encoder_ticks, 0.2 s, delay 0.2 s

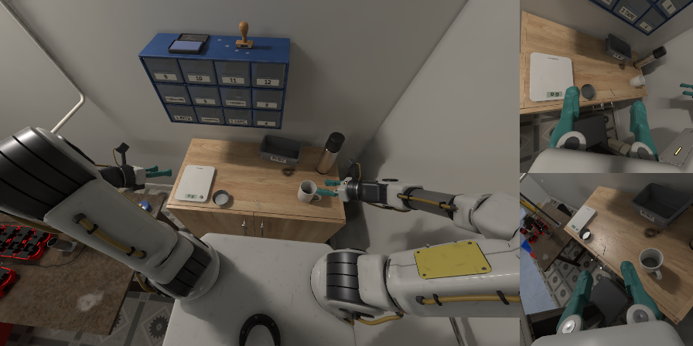R joints 96 33 66 141 38 35 64, 355 -188 324, 38 68 -63, 79 -59 -17, 40. L joints 64 18 3 125 -122 -68 -112, 340 372 368, 63 -52 -58, -35 -85 39, 72. Torso joints 814. Camera 10 6 903, 55 5 -83, 9 -100 0
3145,2428,2797,3652,2485,2444,2781,40,2776,2256,2078,3465,665,1277,778,72,814

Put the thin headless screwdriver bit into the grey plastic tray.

2841,2456,2810,3643,2628,2127,2908,40,2777,2257,2078,3464,665,1276,778,72,814
